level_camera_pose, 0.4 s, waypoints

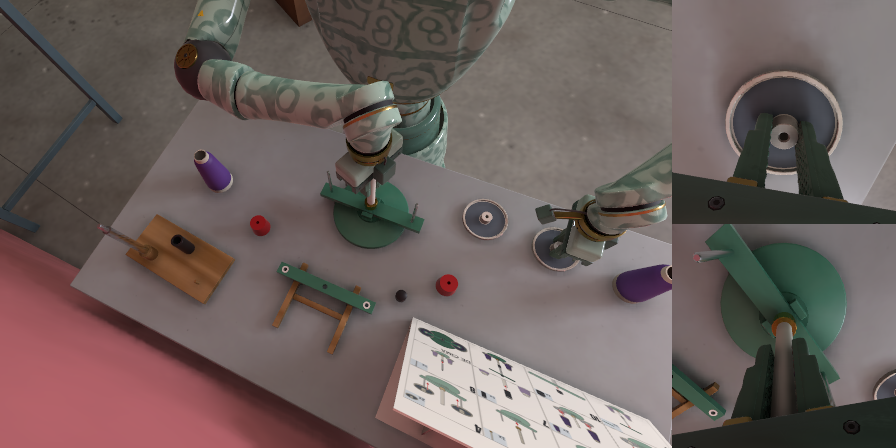R 16 619 320, 2 100 -2, 73 0 69, 15. L 387 730 226, -1 100 0, 41 1 91, 20. Base. Camera 748, -7 93 37, 100 8 0
R504655330502600498573500569015 L597683307499600500541501591020 B500500500

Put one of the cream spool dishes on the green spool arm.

R503655330502600501599498485000 L597683306499600500542500591011
